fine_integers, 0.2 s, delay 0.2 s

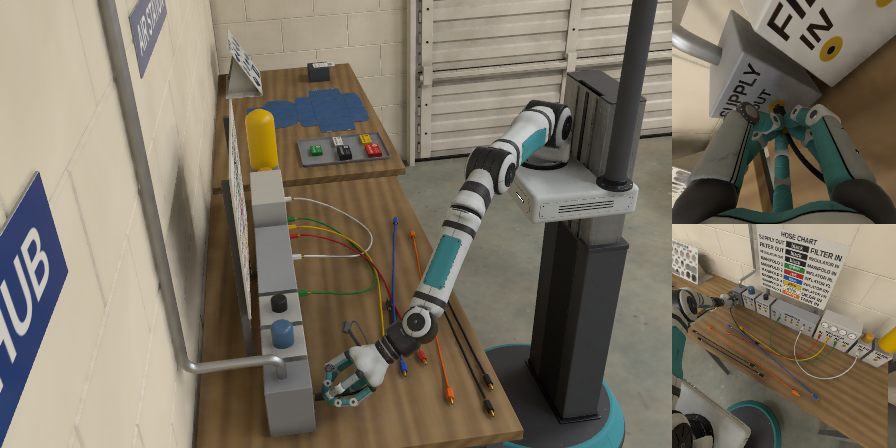R 735 542 62, 85 14 -51, -53 25 -81, 6, tips 0 -10 140, 11 -4 142, 9 8 142, -9 7 142, -11 -4 142. Base. Camera 806 1659 1118, -9 -87 -49, -99 13 -5
73469,54213,6229,-13990,16670,-6246,643,0,-1024,14033,1062,-379,14236,862,763,14204,-933,737,14224,-1092,-417,14191,0,0,0

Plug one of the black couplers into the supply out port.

74960,54159,6520,-13965,16654,-6246,1469,0,606,12807,-1895,641,11559,-1160,-1602,11594,1183,-1600,11522,1725,572,11649,0,0,0
